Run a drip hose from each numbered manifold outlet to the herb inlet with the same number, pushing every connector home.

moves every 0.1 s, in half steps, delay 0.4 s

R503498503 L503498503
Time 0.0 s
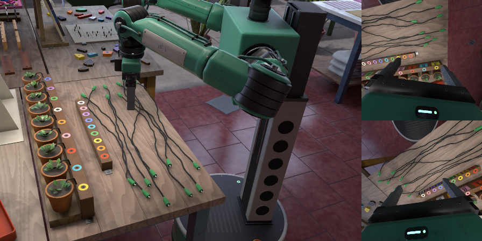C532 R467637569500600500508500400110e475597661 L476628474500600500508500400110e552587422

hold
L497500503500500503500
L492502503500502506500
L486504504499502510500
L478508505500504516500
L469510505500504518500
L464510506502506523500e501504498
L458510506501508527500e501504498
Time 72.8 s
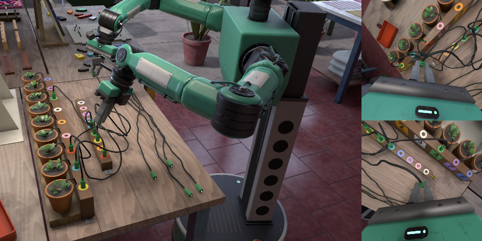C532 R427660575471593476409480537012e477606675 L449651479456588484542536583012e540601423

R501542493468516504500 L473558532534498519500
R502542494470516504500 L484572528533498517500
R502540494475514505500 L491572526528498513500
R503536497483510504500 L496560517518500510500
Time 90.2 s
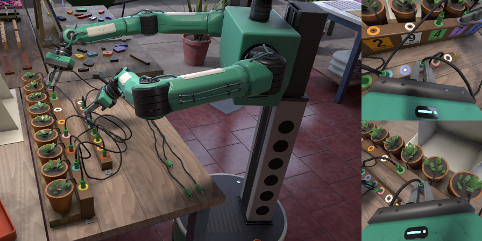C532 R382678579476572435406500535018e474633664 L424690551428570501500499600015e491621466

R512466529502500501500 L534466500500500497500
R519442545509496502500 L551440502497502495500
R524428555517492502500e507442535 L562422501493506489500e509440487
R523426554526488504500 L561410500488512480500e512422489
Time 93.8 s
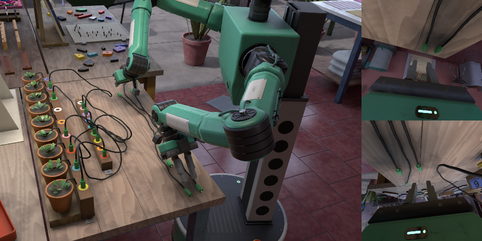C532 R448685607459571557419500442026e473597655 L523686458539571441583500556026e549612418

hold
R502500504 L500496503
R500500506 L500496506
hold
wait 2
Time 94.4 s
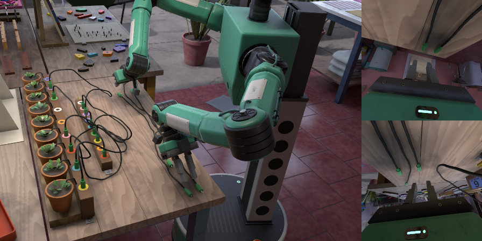C532 R448685607459571557419500442026e473597655 L523686458539571441583500556026e549612418

R502514501 L502514501
R500530503 L504530501
R499546504502498501500 L504544501
R499550504 L503550500500502500500
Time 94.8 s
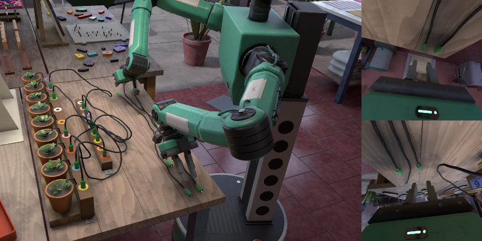C532 R448685607459571557419500442026e473597655 L523685458539571441583500556026e549612418

R500540503499498502500 L502540501
R502526501 L503526503
R503518503 L503518503
R503516503 L502516501
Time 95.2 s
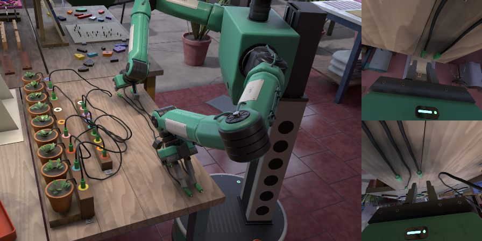C532 R447692608458570558419500441026e472601654 L524693458539571441583500556026e547614418

R502510501
L500504503500500500497
R502502501500500500474
hold
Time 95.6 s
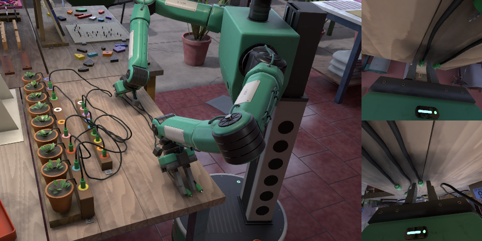C532 R447698608458570557420500441026e471606653 L524699458539571441583500555026e544616419

hold
L502504501
L502504501503500503474
hold
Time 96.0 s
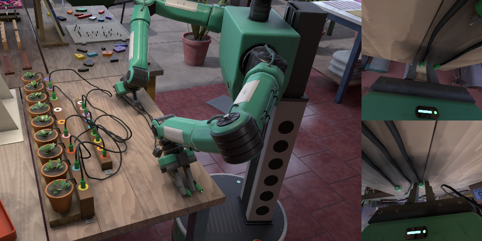C532 R447699608457570557420499441013e471606652 L524699458540570440583500555026e543617420

hold
hold
hold
hold
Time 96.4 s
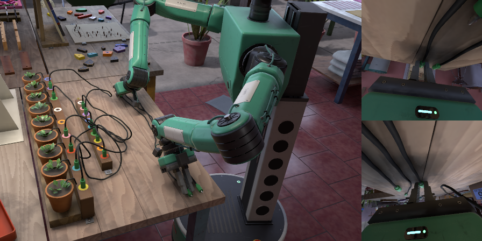C532 R447699608457570557420499441012e471606652 L524699458539570441583500555013e543617420

R503482500497500500500 L499486504e500490500
R504460495492502503500 L495464509502498504500e506484500
R501442490481504510500e511462528 L487438521505494512500e515474495
R502438489474504515500 L481420531510488519500
R498438487469506518500 L473412538513486525500
R495444488467506520500 L470414538513486527500
R492444488467506520500 L465420541513486527500
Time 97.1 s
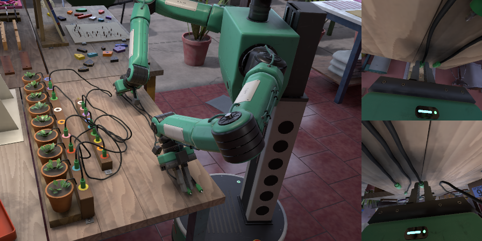C532 R447695607457571555419497441012e472604654 L523696459538572442583500555012e544615419

R495444488467506520500 L461428546515484526500
R491444489466506518500 L454438550516484527500
R484444491466506515500 L446448557515484529500e474470512
R477446493466508513500 L440462561515486529500e460470519
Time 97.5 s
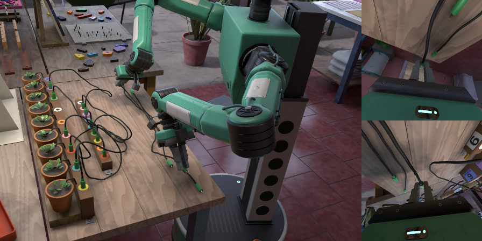C532 R447682604450576541419475447012e475597663 L517679466530582452577509563012e551610417

R467450495464508511500 L434472567516486527500e452474522
R455454501464508506500 L429482571516486527500e447478525
R444460504463510500500 L425488572515486529500e441478531
R431468510463510494500 L423490574515484529500
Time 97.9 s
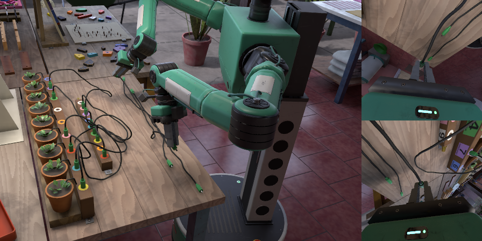C532 R444671601441577525421453460012e480593674 L507666476517592464566516573012e549604419

R420474513465510489500 L423490574515484529500
R416478515465508486500 L422490573515486529500
R415480514465508486500e504520514 L423490571517486530500
R416480515466510487500 L423490571517486530500
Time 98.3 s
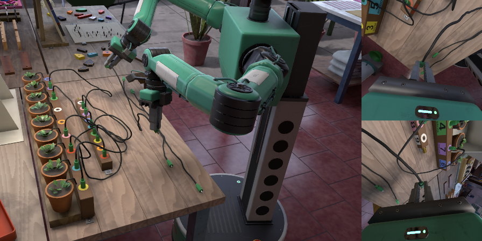C532 R435661601439579508421442480012e485594685 L492662490501597475554520581012e538599424

R415478514468510485500 L423488571515486529500
R415478514466510484500 L423488571515486529500
R415478514466510484500 L423488571515486529500e448494545
R415478514466510487500 L424490567517486530500
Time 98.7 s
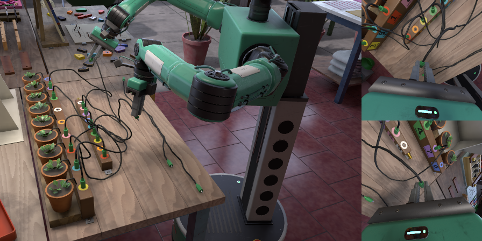C532 R417656603448585491415448500012e487598691 L475660506483597485540521589012e526597431

R416478515466510487500 L428496565517486530500
R423486510466510487500 L439512559515484529500
R434500509466510484500 L450530549515484529500
R454526505466510484500 L462554538515486529500
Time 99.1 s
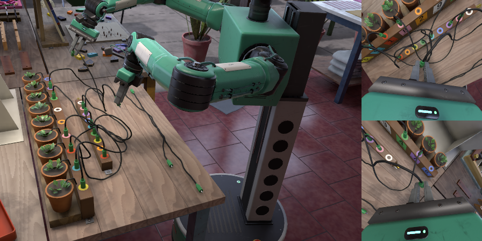C532 R398652606457586473410461518012e485604690 L458658521465593493526517595012e515595440

R473550501468510485500 L472572529515486529500e471558522
R490568497469510487500 L483580523513486527500
R501574496471508488500 L490576518512488523500
R505562497481504492500 L497558510508492515500
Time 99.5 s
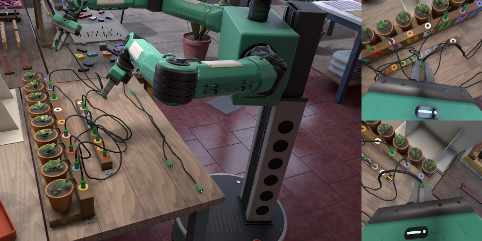C532 R381649609464582455408478532012e480611682 L444660534446584498512511599012e505599448

R504542498490502497500 L500538503
R503518497 L501516498
R504504498
L503498500
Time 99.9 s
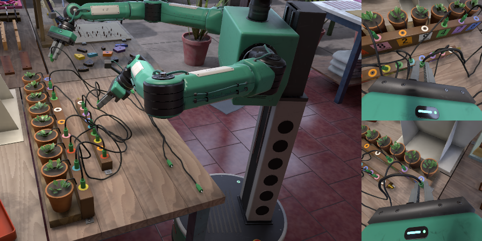C532 R377663608469573439409496542012e479624681 L439676540431573500501502600012e500612452

hold
hold
L501498498
hold
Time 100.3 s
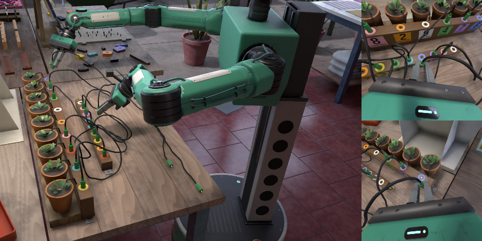C532 R377669608470570436410500543012e480628681 L439681540429571500500500600012e499617453

hold
hold
hold
L503498497
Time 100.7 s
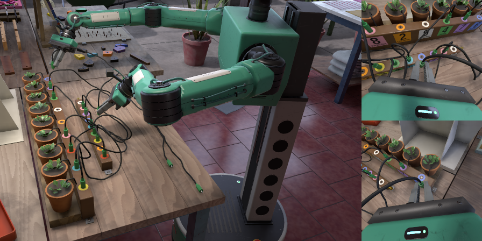C532 R377669608470570436410500543012e480628681 L439682540429571500500500600012e499617453

R503496497
L503500497
hold
hold
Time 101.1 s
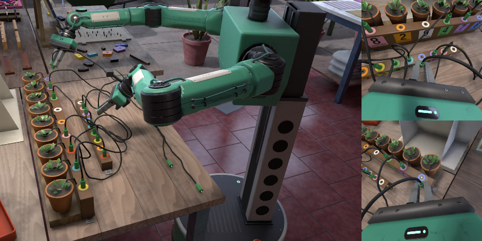C532 R377669608470570436409500543012e480628681 L439681540429571500500500600012e499617453

hold
hold
R497504485 L486502501e495498506
R491510471503500500500 L470506501e492500509
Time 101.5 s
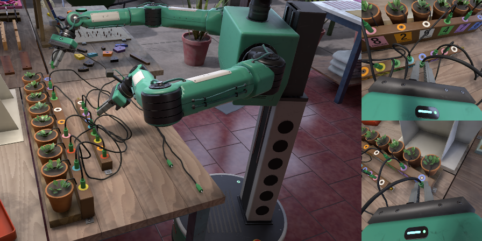C532 R377669608470570436409500543012e480628680 L439682539429571500500500600012e499617453

R486516461 L460512500e488506514
R484516463 L460516500e488508514
R491518474 L473516501
R498518487 L487518502
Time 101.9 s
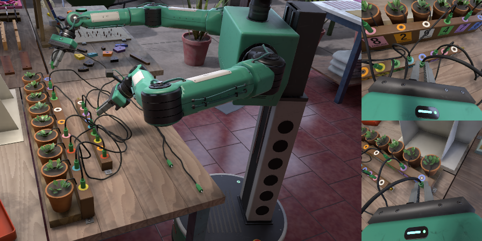C532 R376669607470570436409500543012e479628679 L438682540429571500500500600012e499617453

R502516494 L496516502
R502516494 L499518502
R501516498503500500500 L500518500
R503520500504500498500 L503524500501500496500
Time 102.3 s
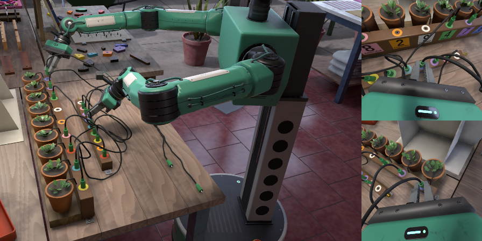C532 R373673600470571437409500542012e476630671 L430685540430571500500500600012e497618456

R502522501504500495500 L501524498
hold
hold
hold
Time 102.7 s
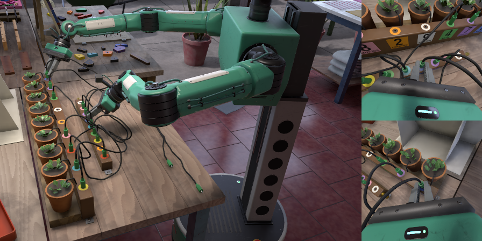C532 R373676599469571437410499543012e476631670 L429688540428570500500500600012e497620456

R503520500 L501522498
R503530500505500497500 L503530497498500493500
R503540500507500495500 L503536497499500492500
R503548500508500494500 L503542497
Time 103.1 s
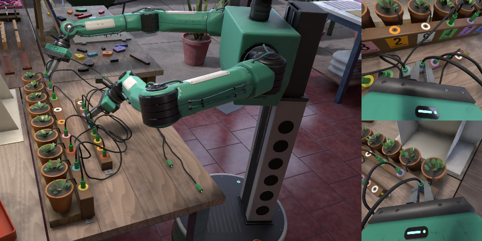C532 R373676599470571437410499543012e475632669 L429688540429570501500499600012e497621456

R503552500 L501546498499500489500
R503552500 L501544498
hold
R503546500509498492500
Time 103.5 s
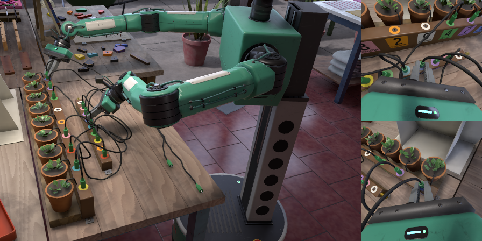C532 R373677599469571437410498543012e475632668 L429689540428570501500499600012e497622457

L500538497499500489500
hold
hold
hold
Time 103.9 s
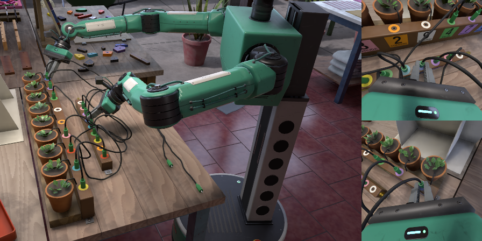C532 R373678599469571437410498543012e475633667 L429690540429570500500500600012e497623457

hold
R503522500504498495500 L500520497500500494500e499498502
R501502498500498497514 L500502497498500499514e499490502
R501498498498500499500 L500500497
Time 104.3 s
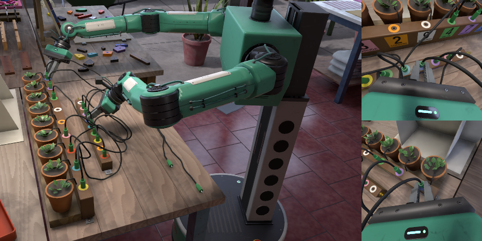C532 R373678599469572438410498543012e475633667 L429690540429570500500500600012e496622457

R503494497 L500498497
hold
R506490500 L508492499
R511484512 L521482500
R516470527 L536466502
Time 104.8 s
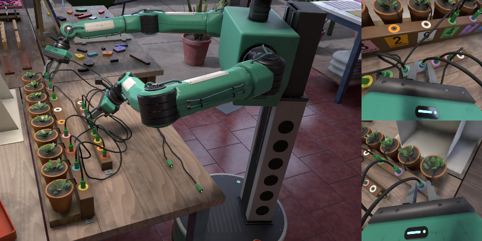C532 R372678599470571436410500543025e476633669 L428690540429571500500500600026e497621457

R523448544507498498497 L551442502495504493497
R527432552514496499500e507448532 L561426500492510485500e512438489
R526426549523492498500 L555422500487514478500
R526432546531490495500 L547428498484516473500
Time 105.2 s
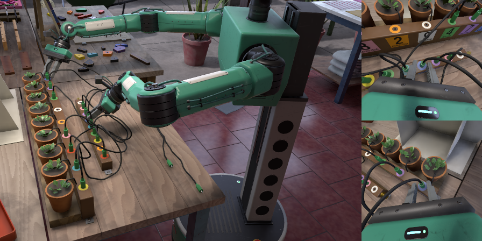C532 R373677599470571437410500543026e476632671 L430688540429571500500500600026e497620456

R526442541535490493500 L541436495481518470500
R528450538534490495500 L541440493481520470500
R538464535534490495500 L544450488482518469500
R548476536534490495500 L551460480482518469500
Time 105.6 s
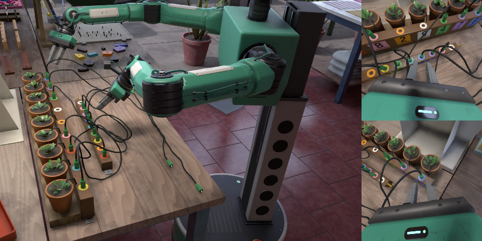C532 R378664609472577443408496540023e479621679 L441674540436577500507506600023e500609453

R556490533534490495500 L555472473481518470500e514464496
R565502532534490495500 L558482463482518472500
R571512531534488495500 L562494455482518472500
R573516531534488495500 L564502450481518470500
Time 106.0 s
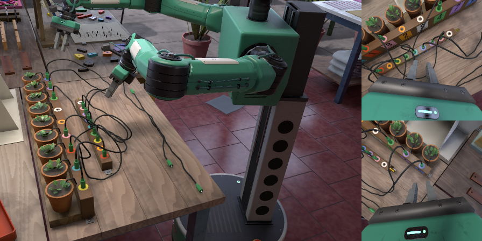C532 R384654618479590462406491532023e479609680 L450662538454589496522516596023e502597453

R575516530535490493500e516478519 L565506448481518470500
R575516530535490493500e514478515 L567508447481518470500
R572516530534490495500e511478509 L567510447481518470500
R570520529534490495500e509484508 L564512447481518470500
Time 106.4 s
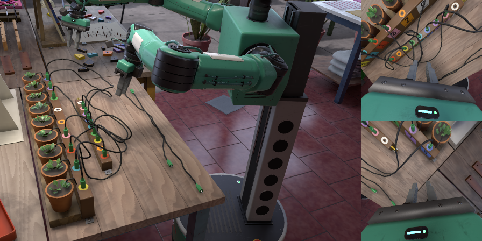C532 R397654625484598484403488521023e483603686 L462658531473596488539522589023e506591450

R567524529534490495500 L561516450481518470500
R566528528534490495500 L560522451481518470500
R563532528534490495500 L557530452481518470500
R562536526534490495500 L556534453482518472500
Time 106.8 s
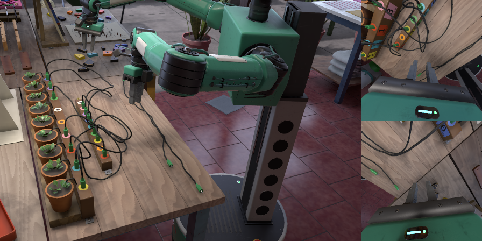C532 R412658632488599509401487511023e487598691 L476659520493597477556523579023e510591446

R557540525534490495500 L553538456482516472500
R556542524535490493500 L549542458481518470500e488518505
R553546524535490493500 L548548459481518470500e483512514
R551546523534490495500 L547550461482518472500e479500524
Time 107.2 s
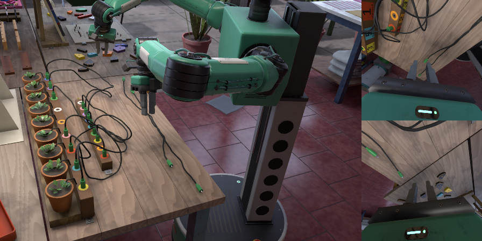C532 R426664638490594532401489500023e489596692 L488664509509593464571519568023e512593443

R550546522532492496500 L544548464481518473500e476506522
R544542519527492497500 L540544466484516476500e479520516
R529538512518494497500 L528542477489510482500
R516530506510498498500 L516536487495506490500
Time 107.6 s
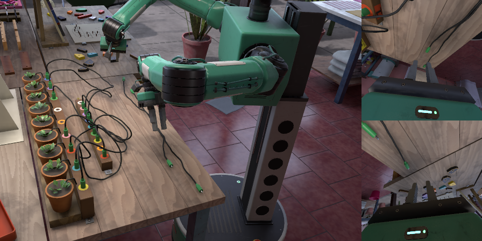C532 R437673643490583554401494490023e487597690 L499673500523583449583511555023e511596443

R506516502 L505520497
L503506500
hold
hold
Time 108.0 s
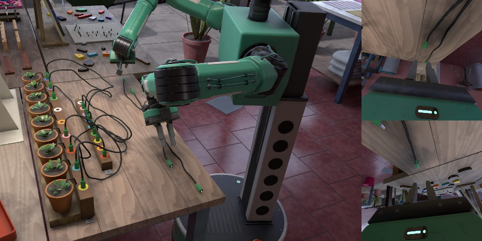C532 R446683647488572569401499484023e484601686 L507683493531572438589501545023e507599447

R503500500
hold
hold
hold
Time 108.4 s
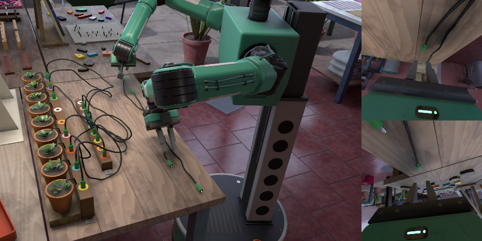C532 R446685647489570570401500484023e483602685 L507686492531571437590500544023e506601447

R502498501
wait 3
R502506501 L503510500
R502516501500502500500 L503524497
R503528503500504500500 L502540494498502499500
R503534503500504500500 L502546494498504499500
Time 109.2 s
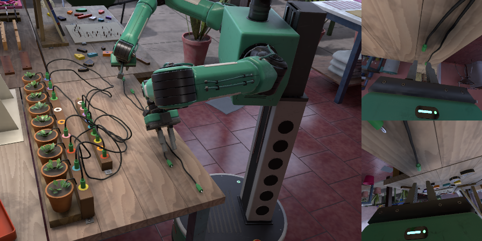C532 R447685647489571570401500484023e483602685 L507686492531571437590500544023e506601447

R503536503500504500500 L501540496
R503532500 L503530497
R503524500 L497516497
R503518500 L491504495
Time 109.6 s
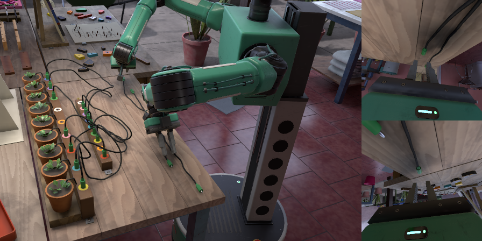C532 R447688648490571570401500486023e482604685 L507691492531571437590500544023e505605448

R503512500 L488498495
R503510500 L488500495
R502510501 L494506498
R502510501 L503514500
